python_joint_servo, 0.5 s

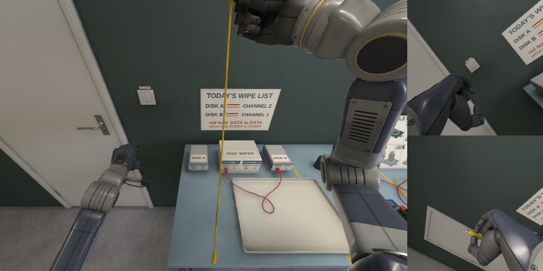R joints 24 87 -21 105 58 -68 117, 466 -35 717, 17 97 19, 99 -17 0, 0, tips 19 35 106, 19 55 108, 7 45 63, -10 44 56, -22 42 51. L joints 77 27 -78 117 1 -45 26, 557 265 243, 67 6 -74, -74 -6 -67, 15, tips 17 -25 106, 17 -69 107, 6 -43 75, -10 -40 66, -21 -39 60. Torso joints 657. Base. Head 0 37. Camera 120 0 682, 79 0 -61, 0 -100 0
right.servo_j([0.421, 1.518, -0.360, 1.827, 1.017, -1.191, 2.041])
right.gripper.move(0.000)
right.move_thumb(0.019, 0.035, 0.106)
right.move_index(0.019, 0.055, 0.108)
right.move_middle(0.007, 0.045, 0.063)
right.move_ring(-0.010, 0.044, 0.056)
right.move_little(-0.022, 0.042, 0.051)
left.servo_j([1.337, 0.474, -1.365, 2.050, 0.015, -0.790, 0.457])
left.gripper.move(0.015)
left.move_thumb(0.017, -0.025, 0.106)
left.move_index(0.017, -0.069, 0.107)
left.move_middle(0.006, -0.043, 0.075)
left.move_ring(-0.010, -0.040, 0.066)
left.move_little(-0.021, -0.039, 0.060)
torso.move(0.657)
base.move(0.000, 0.000, 0.000)
head.move(0.002, 0.651)

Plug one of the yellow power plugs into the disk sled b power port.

right.move_thumb(0.021, 0.048, 0.099)
right.move_index(0.022, 0.043, 0.101)
right.move_ring(-0.010, 0.044, 0.055)
right.move_little(-0.021, 0.041, 0.051)
left.gripper.move(0.016)
left.move_ring(-0.010, -0.040, 0.067)
